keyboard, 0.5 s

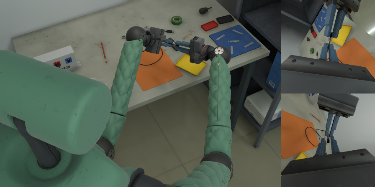R 128 1044 1134, -82 17 55, -2 -96 27, 18. L 87 1045 1153, 69 59 42, -26 75 -62, 7. Camera 1224, -3 77 63, 100 4 0

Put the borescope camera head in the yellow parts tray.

R> r2 s1 e1 l1 x13 L> x7
